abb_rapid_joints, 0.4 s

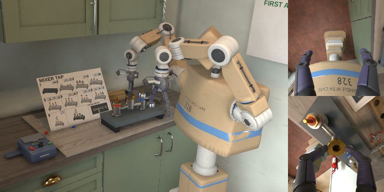R joints 20 131 -19 130 -67 32 -114, 195 -496 190, 0 0 -100, -55 -83 0, 42, tips 0 -28 146, 0 30 146. L joints 156 -15 -114 83 -46 67 -67, 284 -32 307, 0 0 -100, 0 -100 0, 126, tips 0 75 146, 0 -74 147. Torso joints 550. Base. Camera 994 1107 864, -45 -82 -35, -88 47 6
T_ROB_R: MoveAbsJ [20.4,131.4,-19.2,130.4,-66.7,32.1,-113.6], vmax, fine, tool0;
T_ROB_R: g_MoveTo 41.9;
T_ROB_R: Set_thumb [0.0,-28.1,145.7];
T_ROB_R: Set_index [0.0,30.4,146.2];
T_ROB_L: MoveAbsJ [156.0,-15.1,-114.2,83.0,-45.5,66.6,-67.5], vmax, fine, tool0;
T_ROB_L: g_MoveTo 126.1;
T_ROB_L: Set_thumb [0.0,74.6,146.0];
T_ROB_L: Set_index [0.0,-74.1,146.5];
Set_torso [549.8];
Set_base [0.0,0.0,0.0];

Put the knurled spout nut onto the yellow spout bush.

T_ROB_R: MoveAbsJ [20.2,130.5,-19.9,130.7,-66.3,30.7,-113.3], vmax, fine, tool0;
T_ROB_R: g_MoveTo 26.7;
T_ROB_R: Set_thumb [0.0,-3.8,137.0];
T_ROB_R: Set_index [0.0,-5.4,132.3];
Set_base [-0.2,-0.1,0.0];
